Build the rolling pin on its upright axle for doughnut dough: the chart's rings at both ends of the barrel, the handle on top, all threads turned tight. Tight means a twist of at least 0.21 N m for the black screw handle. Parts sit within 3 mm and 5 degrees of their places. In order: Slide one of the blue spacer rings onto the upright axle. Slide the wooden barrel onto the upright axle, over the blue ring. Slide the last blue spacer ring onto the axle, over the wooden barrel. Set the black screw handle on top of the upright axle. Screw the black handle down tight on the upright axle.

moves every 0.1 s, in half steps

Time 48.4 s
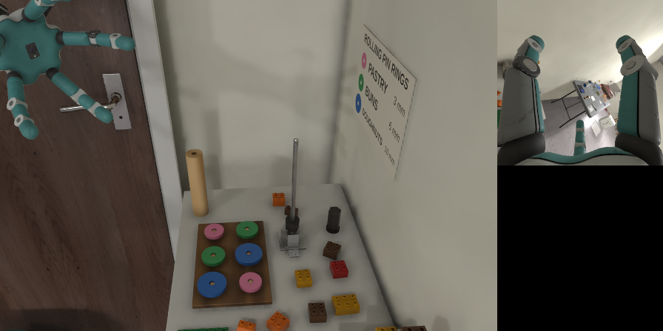C534 R446544377575507435434510425158t500410647i585472647m553573647r447573647l415472647e325475390

R498498498
B502499500
B509497500
R500500496 B518494500
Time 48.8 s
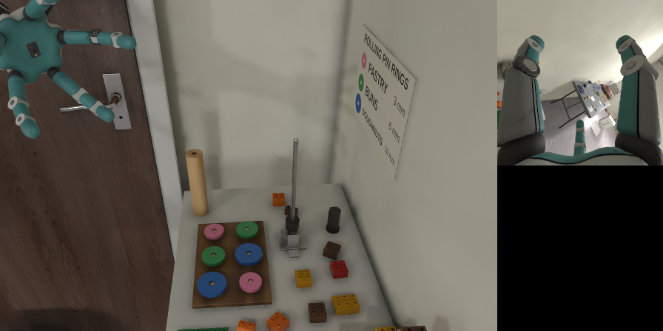C534 R446544376575507435434510425158t500410647i585472647m553573647r447573647l415472647e326475390

B527492500
B535489500
B541487500
B546485500
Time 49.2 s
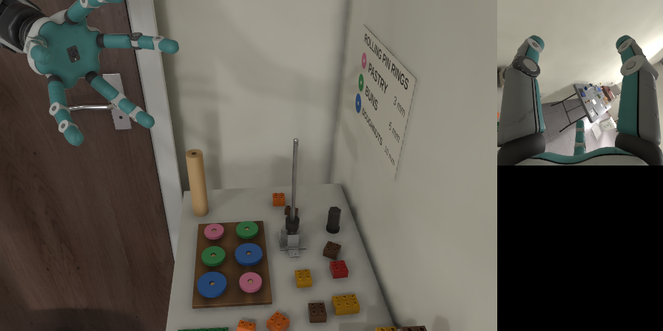C534 R461544372575507435434510425158t500410647i585472647m553573647r447573647l415472647e341475385

B550485500
B553484501
B553483501
B552483500
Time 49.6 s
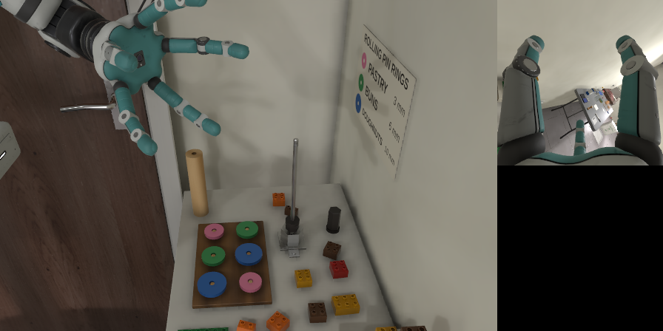C534 R488544365575507435434510425158t500410647i585472647m553573647r447573647l415472647e364475379

B550484500
B546486500
B541488500
B534489500
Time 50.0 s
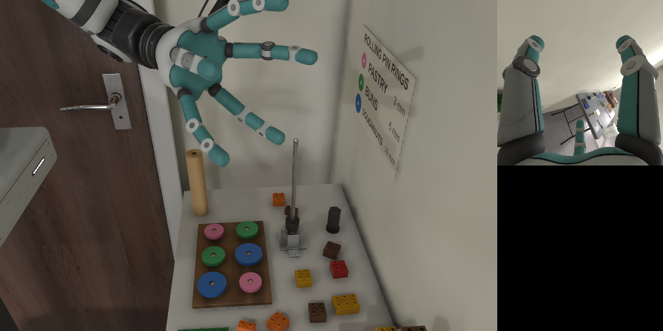C534 R508544359575507435434510425158t500410647i585472647m553573647r447573647l415472647e384475373

B527491500
B519494500
B510497500
hold
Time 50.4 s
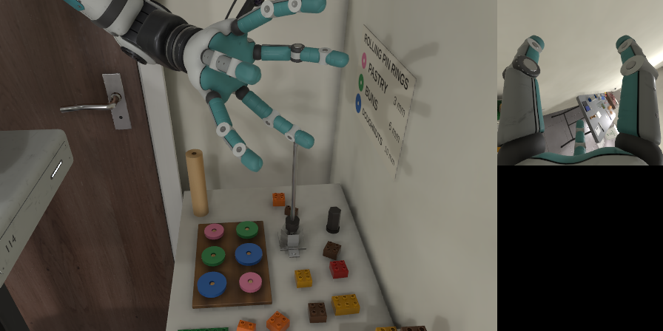C534 R515544357575507435434510425158t500410647i585472647m553573647r447573647l415472647e393475370

hold
hold
hold
hold
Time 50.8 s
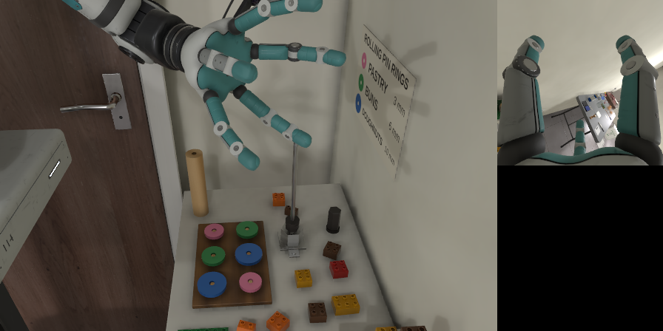C534 R514544357575507435434510425158t500410647i585472647m553573647r447573647l415472647e393475370

hold
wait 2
Rt500501499i498501499m497496501r503496501l505502501
Rm488484505r512484505l519506505
Rt500502499i497501499m488484505r512484505l519506505
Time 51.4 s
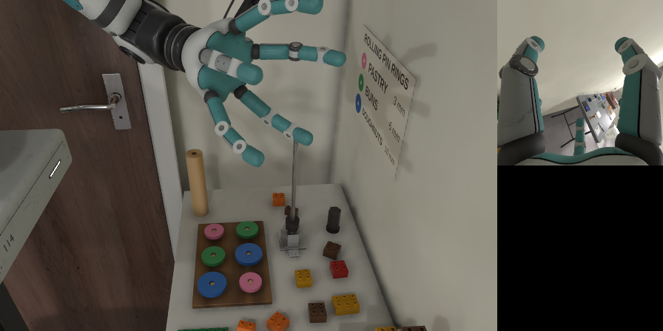C534 R514544357575507435434510425150t500411646i583473646m547565649r453565649l424475649e393475370

Rt500504500i495502500m489485504r512484504l518506504
Rt500505501i493502501m492489501r512483502l513504501
Rt500507501i492502501m495492500r512483501l509503500
Rt500507500i493502500m496494499r512483500l507502499
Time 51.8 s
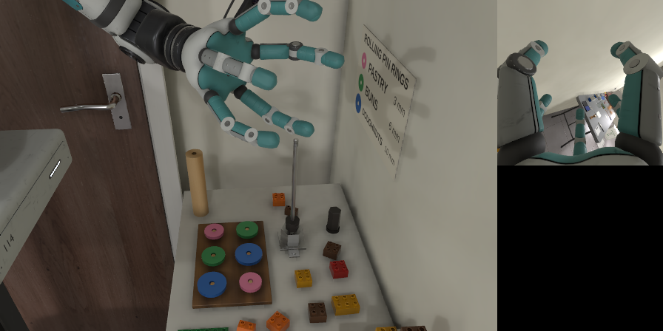C534 R514544357575507435434510425118t500418647i576475647m537551651r467545652l440480651e393475370

Rt500510500i493502500m496494499r512484498l507502499
Rm496494499r512484497l507502499
Rm496494498r511484496l506502498
Rm496495498r511485495l506502498
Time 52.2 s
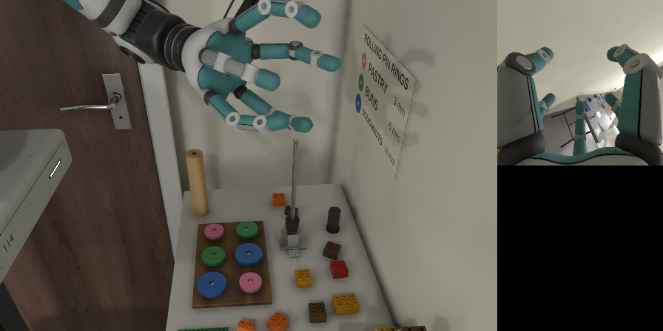C534 R514544357575507435434510425092t500426647i570477647m532544650r481527649l448483650e393475370

Rm496495498r511485494l505502498
Rm496495498r511485493l506502498
Rm497496498r510486491l505502498
R499498496r510487490
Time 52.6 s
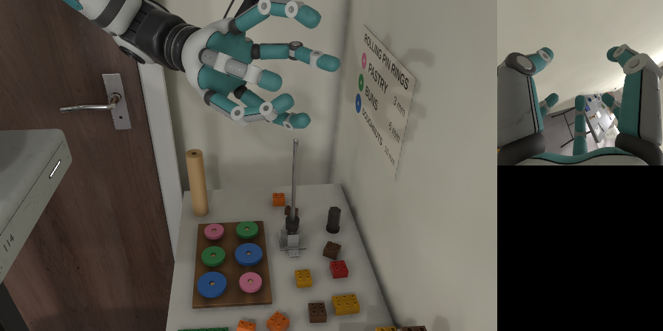C534 R514544357575507435434510425073t500426647i570477647m528539647r493510641l454485647e393475370

R497498496r509487489
Rr509488489
Rr508489488
Rr508489487
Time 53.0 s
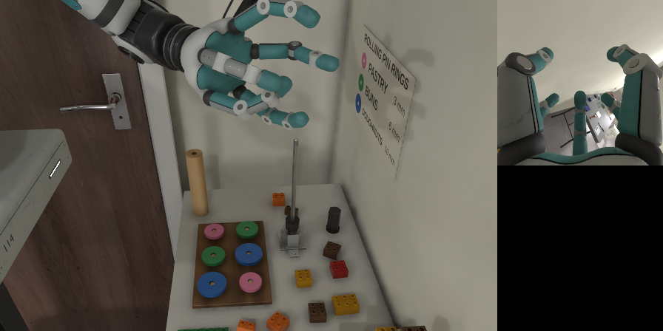C534 R514544357575507435434510425067t500426647i570477647m528538647r502497630l455486647e393475370

Rr507490486
R496508500504500500500r506491486
R493524505508502499500r506492485
R488544513514502500500r505494486
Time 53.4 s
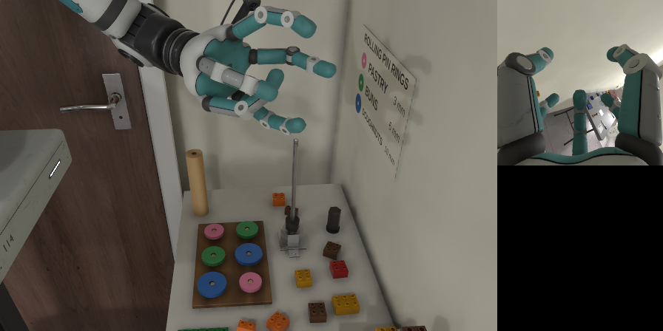C534 R513547357575509434434512426076t500426647i570477647m528538647r510486613l455486647e394475371

R483566522520504501500r503496488
R476580527524506499500r501498491
R474588531527508497500r500499493
R470592532529510498500r500500493
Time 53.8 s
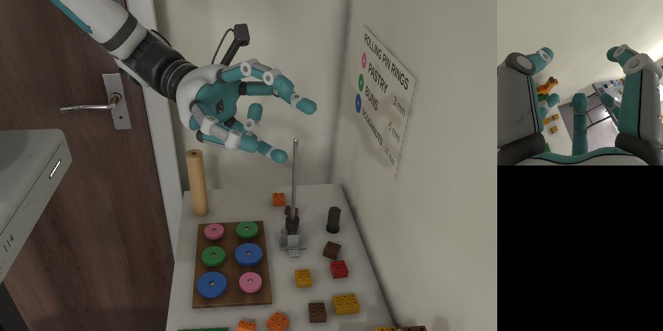C534 R508567365572521434431527433079t500426647i570477647m528538647r513482600l455486647e402476375

R467592534529512498500r500500494
R466590534527512497500r500501494
R465590536525512497500
R463590536525512497500
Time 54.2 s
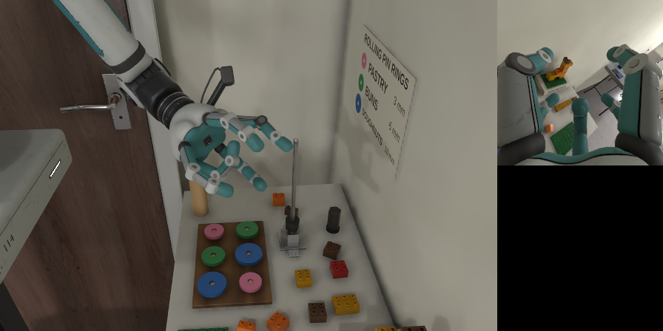C534 R500587373567532433426541446078t500426647i570477647m528538647r513483593l455486647e413480384

R463588538525512497500
R461586537525512497500
R461586537525512497500
R461588537525512497500
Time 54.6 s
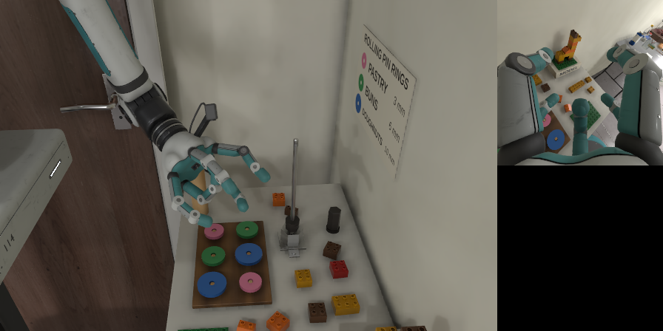C534 R492607382561542433423551462078t500426647i570477647m528538647r513483593l455486647e422486396

R461588539525514495500
R461588537523514495500
R461588537523514495500
R463590536523516495500
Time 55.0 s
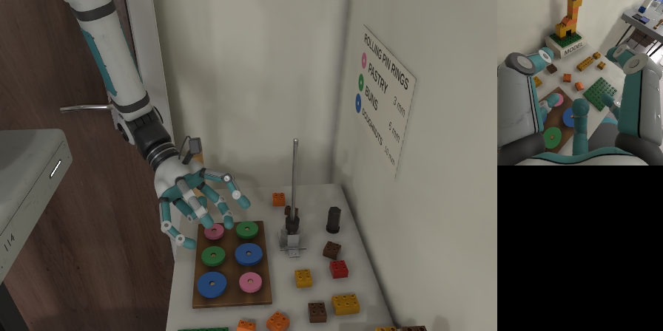C534 R484625389557550435423559478078t500426647i570477647m528538647r513483593l455486647e429496410

R466592532523516495500
R472590527521514495500
R479584520519512494500
R489572509515510496500
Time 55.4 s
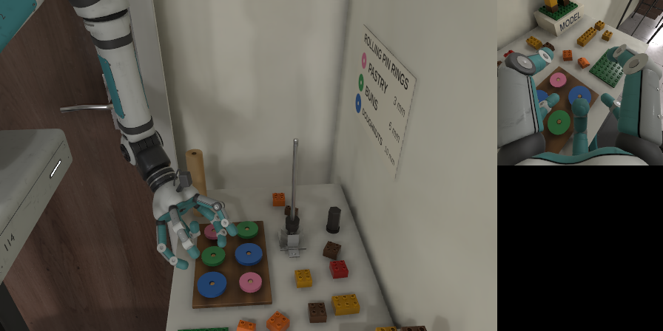C534 R478648396552558437424565497078t500426647i570477647m528538647r513483593l455486647e434509422

R498554498
R503532492
R501512494502500500500
hold
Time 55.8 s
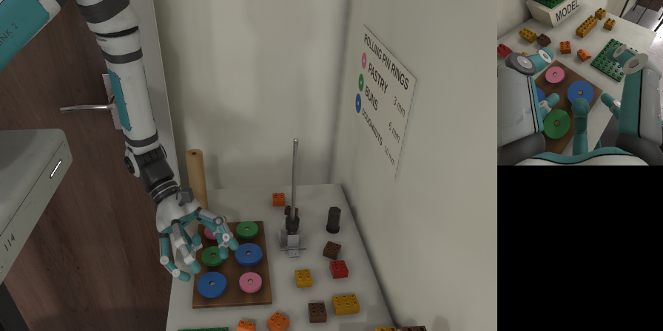C534 R478654396551559437425566500078t500426647i570477647m528538647r513483593l455486647e438516425

hold
hold
hold
R505508491
R510520483
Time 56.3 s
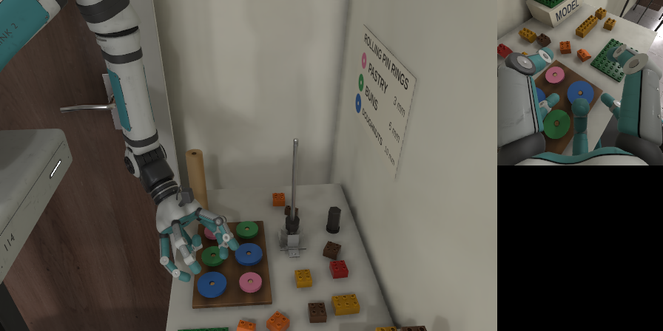C534 R478654395551559437424566500078t500426647i570477647m528538647r513483593l455486647e439517425

R512530483
R510534487
R505530491
R501524494
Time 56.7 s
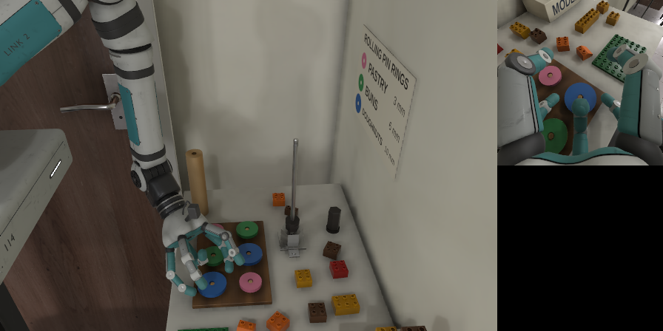C534 R481662392551559437424565500078t500426647i570477647m528538647r513483593l455486647e444523426

R498512498
hold
hold
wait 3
Rm494492500l510503500
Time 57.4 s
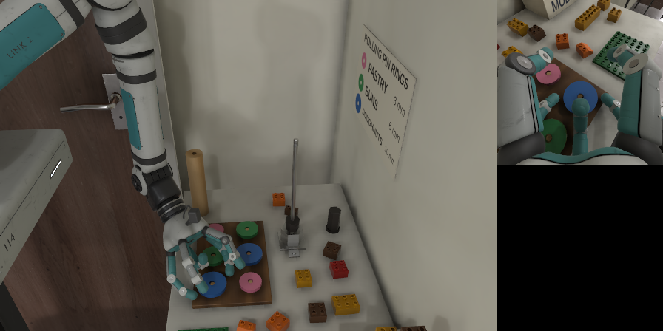C534 R481664392551559437424565500078t500426647i570477647m528538647r513483593l455486647e445525427

Rm494492501l510503501
Rm494492501l510503501
Rm494491500l510503500
Rm493490499l511504499
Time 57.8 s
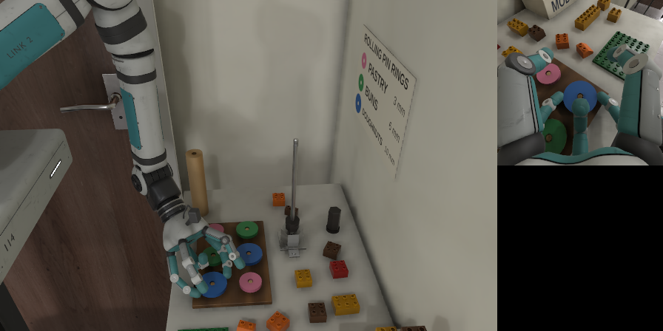C534 R481663392551559437424565500072t500426647i570477647m522530648r513483593l464488648e445525427

Rm492490498l512504498
Rm490490497l513506497
Rm490491497l512506497
hold
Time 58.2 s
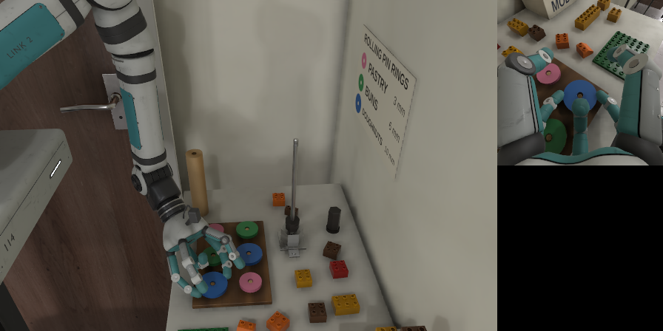C534 R481663392551559437424565500071t500426647i570477647m522529649r513483593l466487649e444525427

hold
R498482498
R500464498
R504446500500496502500
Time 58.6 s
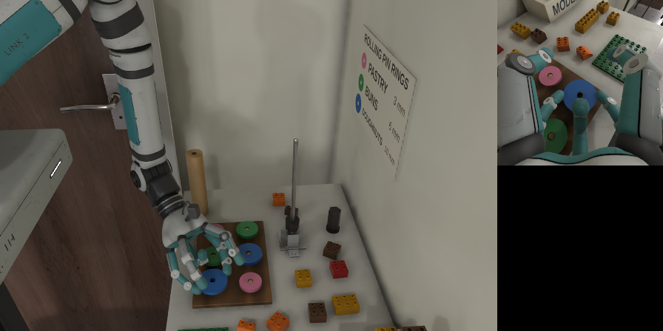C534 R481661392551559437424565500071t500426647i570477647m522529650r513483593l466487650e443521425

R511432505500490502500
R520420515500484502500
R530414520502478502500
R533410524502474502500
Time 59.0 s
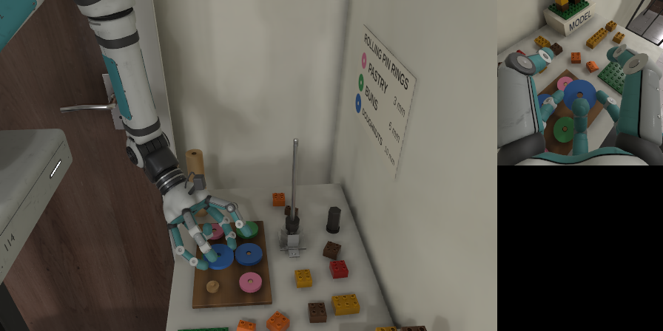C534 R486643396557560444424564491071t500426647i570477647m522529650r513483593l466487650e436505416

R537412527502472500500
R539412529500472498500
R541412529500472496500
R541414529502472496500
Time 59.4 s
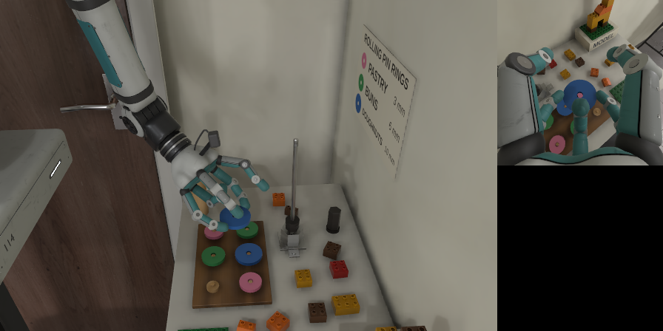C534 R494626402566561456427564477071t500426647i570477647m522529650r513483593l466487650e426491404

R541416529502474496500
R540416531501474494500
R544416534501474494500
R546420534500474496500
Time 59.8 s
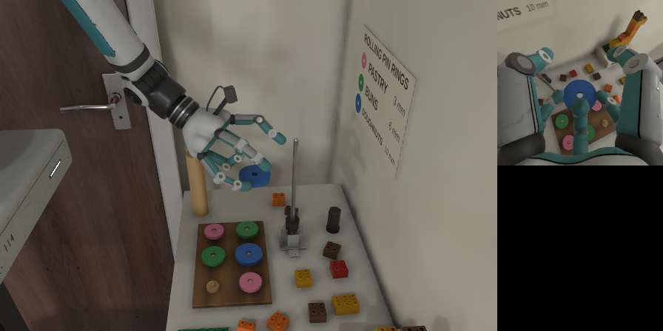C534 R505606411576559473436567462071t500426647i570477647m522529650r513483593l466487650e416482392

R550426536499474496500
R557436541499474496500
R561450546498474498500
R557476545498476502500
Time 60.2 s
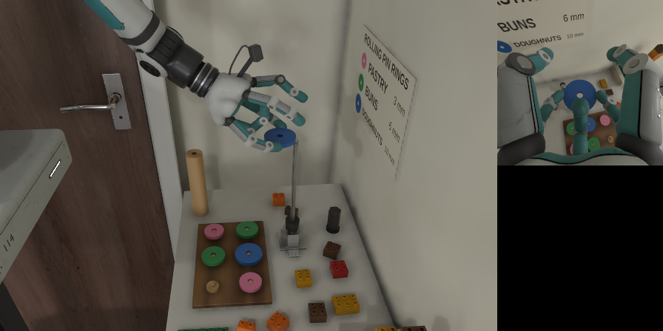C534 R517592421581557488446567449071t500426647i570477647m522529650r513483593l466487650e413480387

R548502538500480504500
R529522524500488504500
R511526509500494502500
R502516502
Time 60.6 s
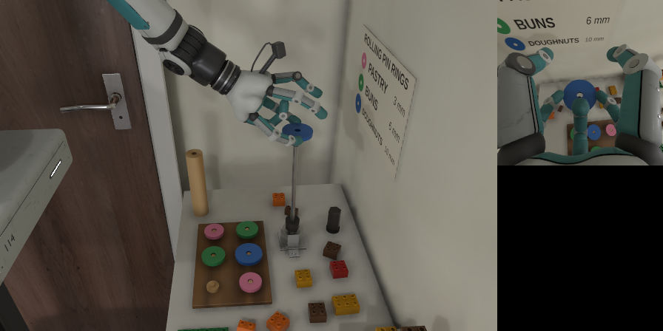C534 R525595427580559496449565443071t500426647i570477647m522529650r513483593l466487650e418483390

R498504498
hold
hold
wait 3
R496500498
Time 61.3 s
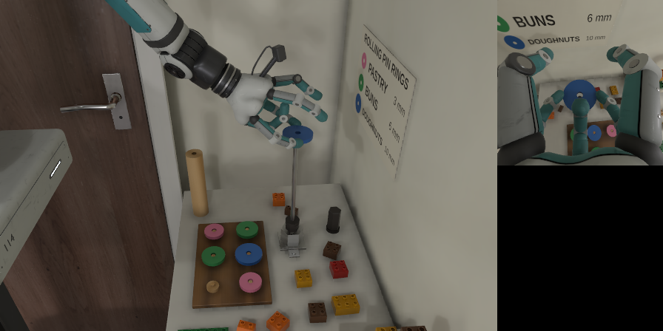C534 R525596427581559496449565443071t500426647i570477647m522529650r513483593l466487650e419483390

R494502499502500498500
R494504499
R494504497
R496506498
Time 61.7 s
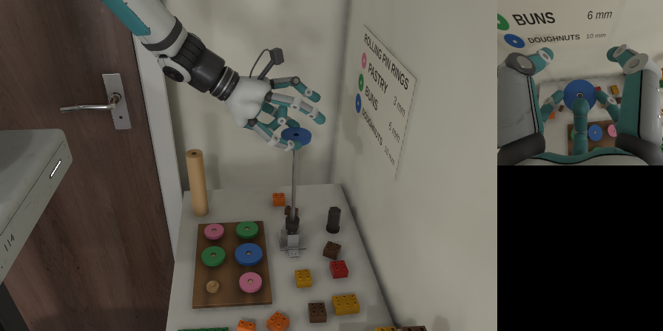C534 R524598427581559497450566444071t500426647i570477647m522529650r513483593l466487650e419483390

R498506498
R498506498
R498506498
hold
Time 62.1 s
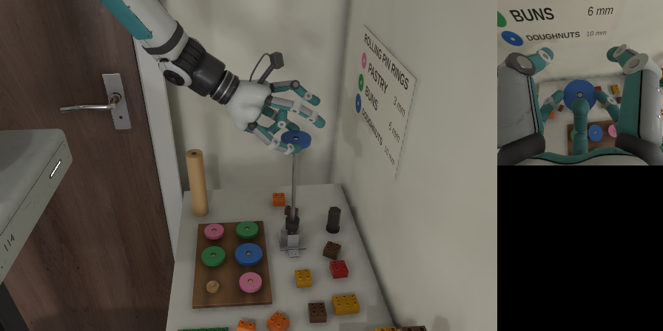C534 R524599427581559496450566444071t500426647i570477647m522529650r513483593l466487650e421484391

hold
R498498498
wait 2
R498522498
R498548498
R498574498
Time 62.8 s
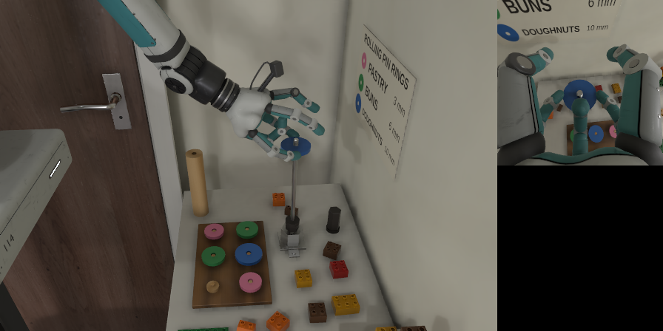C534 R524605427581559496450566444071t500426647i570477647m522529650r513483593l466487650e424486394

R498590498
R498600498
R498600498
R496600498
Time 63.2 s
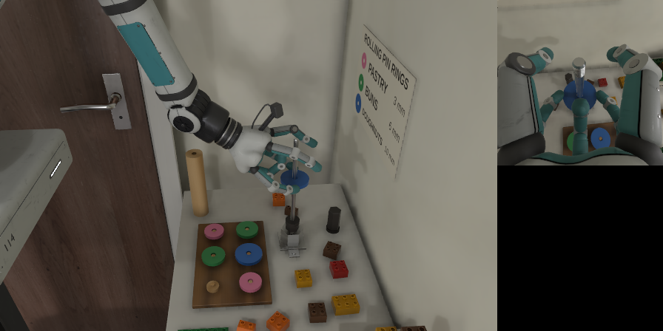C534 R525626427581559496450566444071t500426647i570477647m522529650r513483593l466487650e438498403

R496598498
R498586498500500500500
R498572498
R496550498
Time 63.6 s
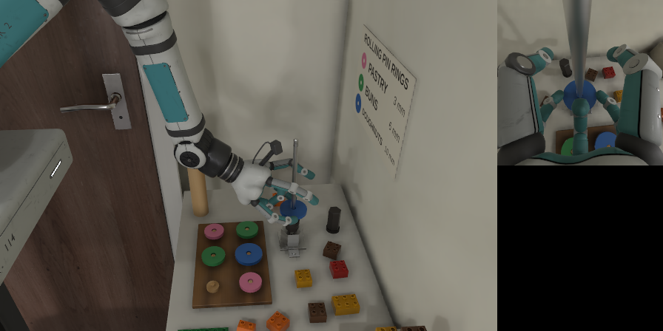C534 R525644427581559496450566444071t500426647i570477647m522529650r513483593l466487650e448512411

R496530498
R496514498
hold
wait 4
R500496500
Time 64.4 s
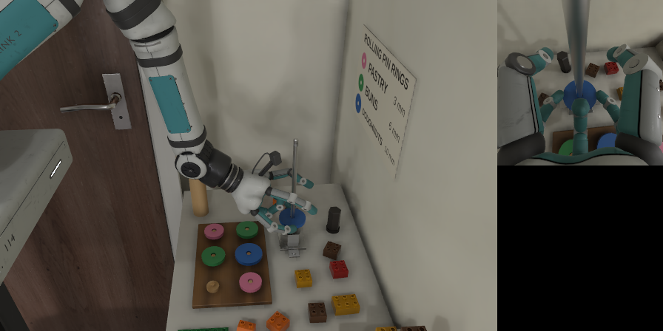C534 R524651427581559496450566444071t500426647i570477647m522529650r513483593l466487650e450516412

hold
hold
hold
Rt500514500i487504500m508510500l488496500
Rm507510500
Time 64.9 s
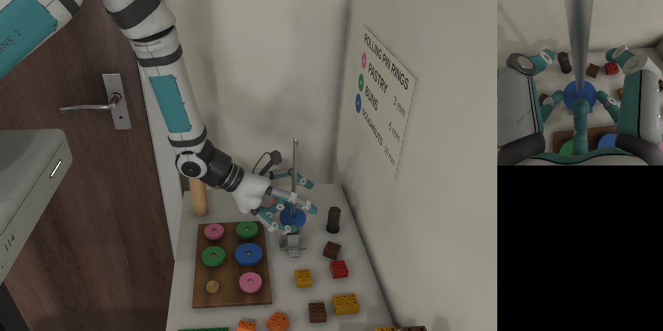C534 R524650427581559496450566444069t500433647i565479647m524531650r513483593l463486650e450516412

Ri488504500m507510500
Rm504507499l492498499
Rm500502498l498501498
Rm499500498l501502498
Rm499499498l502502498
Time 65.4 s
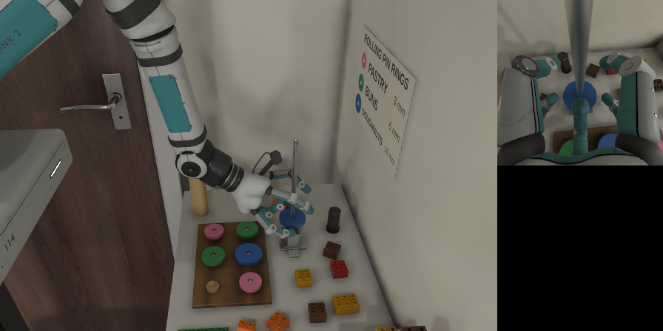C534 R524650427581559496450566444070t500440647i557481647m528538648r513483593l455485648e450516412

hold
hold
R474492499
R450486500
R425480503
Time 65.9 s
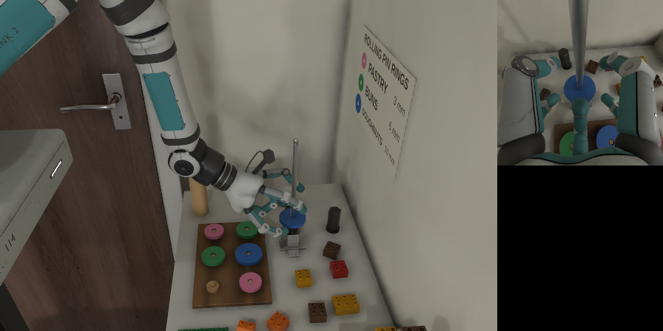C534 R521650427581559496450566444069t500440647i557481647m528538647r513483593l456485647e447514413

R407482504498502502500
R399496499496506503500
R396512493495508505500
R396520491493508507500
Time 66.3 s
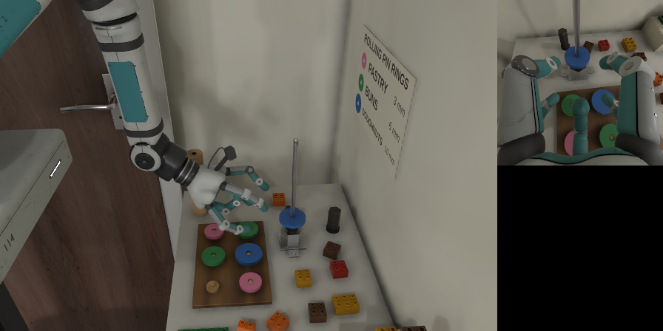C534 R498649427579560492446563444069t500440647i557481647m528538647r513483593l456485647e437510421

R397522489493506509500
R396518493493504507500
R397512499493500505500
R398504509494494503500
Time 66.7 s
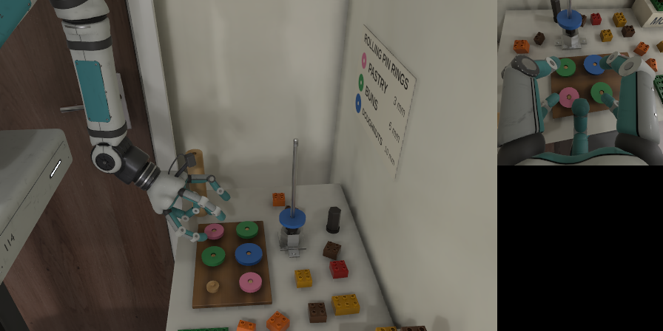C534 R478652426576563487442558443069t500440647i557481647m528538647r513483593l456485647e425511431

R399494522496488500500
R408484541502480496500
R420476557507474495500
R439472567509472493500
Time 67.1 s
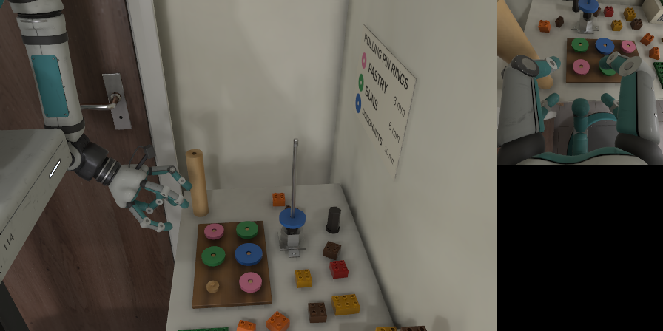C534 R455650435579562498452559435069t500440647i557481647m528538647r513483593l456485647e406509437

R459474569511472493500
R488482565511478495500
R512490552508484497500
R528502534504490499500
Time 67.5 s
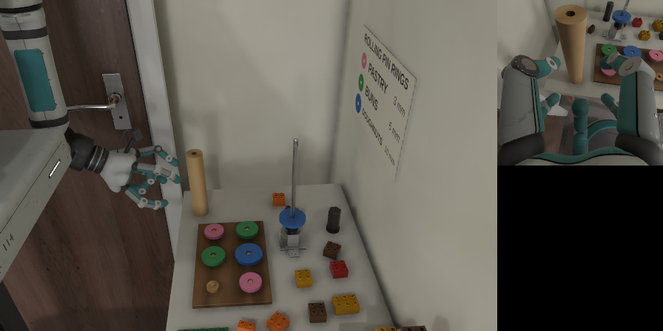C534 R451646450580558516466566433069t500440647i557481647m528538647r513483593l456485647e400508437

R532508518502494500500
R521506507
hold
hold
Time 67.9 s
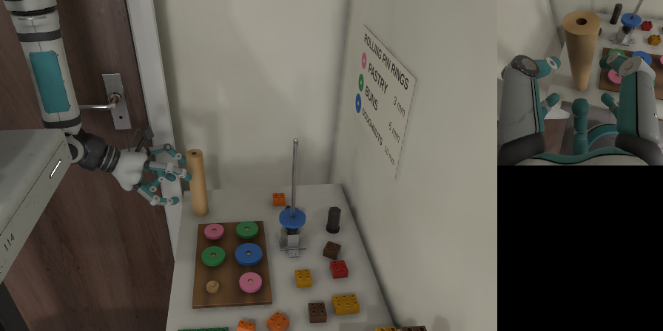C534 R455647452580558518468566432069t500440647i557481647m528538647r513483593l456485647e404509437

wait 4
R500500498
hold
hold
hold
R518510502
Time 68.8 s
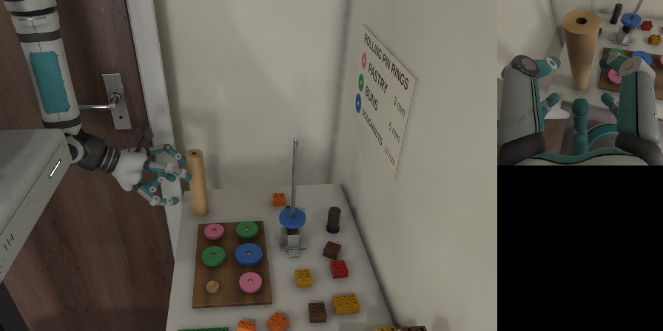C534 R455647452580558519468566432069t500440647i557481647m528538647r513483593l456485647e404509437

R536522504500500498500
R546522506
R545516508
R541510507
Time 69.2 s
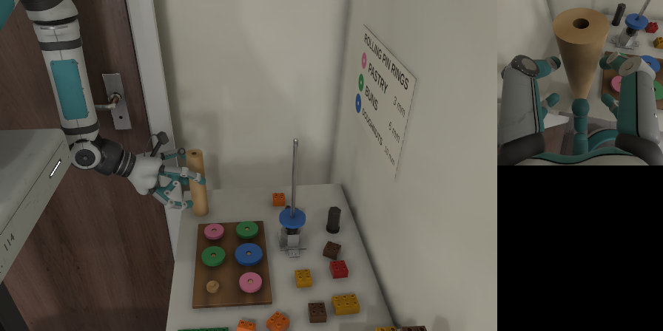C534 R464652454580557518468566432069t500440647i557481647m528538647r513483593l456485647e413514439

R533506506
R518500502
R504498500
hold
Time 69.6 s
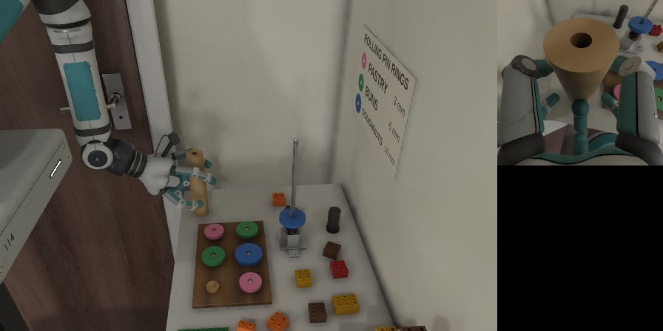C534 R469653455580557519468566432069t500440647i557481647m528538647r513483593l456485647e416515438

hold
R500498498
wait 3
Rt500523500i486505500m495493502l508503502
Ri488504501
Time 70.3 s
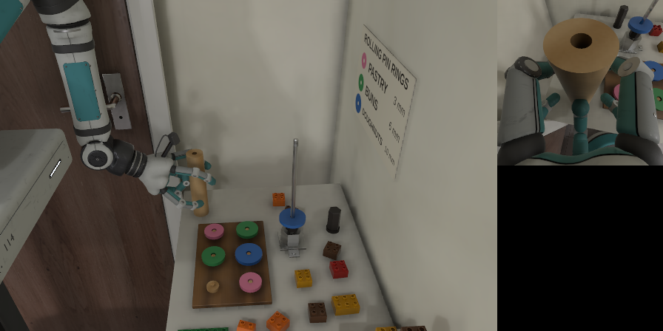C534 R469653455580557519468566432061t500451647i551483647m526536648r513483593l458486648e416515438

Rt500521499i488504501m495494502l508503502
Ri488504501m495493502l508503502
Rt500504500i488504500m495493501l509503501
Ri487504499m494492500l510503500
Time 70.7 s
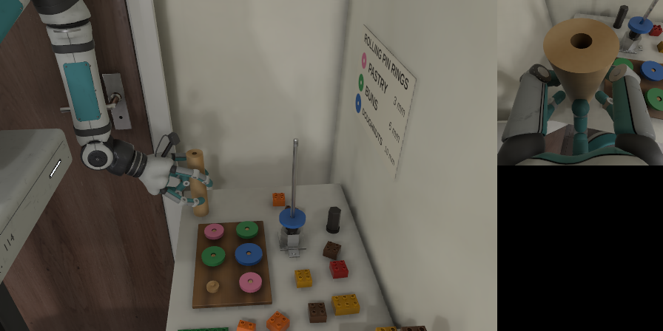C534 R469653455580557519468566432045t500465647i537488648m520528650r513483593l468490650e416515438

Ri490503498m493490498l512504498
Ri494502499m493490498l513504497
Rm493490498l512504497
Ri496502500m493490498l513504497
